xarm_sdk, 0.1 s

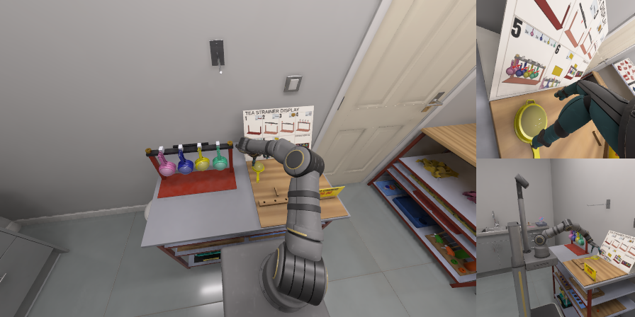R 600 -58 889, -1 -7 -100, 49 -87 6, 81, tips 12 -9 103, 17 83 106, 3 87 106. Base. Head -8 47. Camera 19 148 1554, 67 -9 -73, -14 -99 0
arm.set_servo_cartesian([599.7, -57.6, 889.4, 176.8, 2.7, 29.1])
arm.set_gripper_position(850)
arm.move_thumb(12.3, -8.8, 103.4)
arm.move_index(17.3, 83.5, 106.0)
arm.move_middle(3.4, 87.1, 105.5)
base.move(0.0, 0.0, 0.0)
head.move(-8.0, 47.1)

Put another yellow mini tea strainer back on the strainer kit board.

arm.set_servo_cartesian([593.1, -79.4, 921.9, 163.0, 6.0, 42.9])
arm.move_thumb(12.4, -8.6, 104.0)
arm.move_index(17.4, 86.1, 105.2)
arm.move_middle(3.4, 87.3, 105.5)
base.move(0.0, -0.2, 0.0)
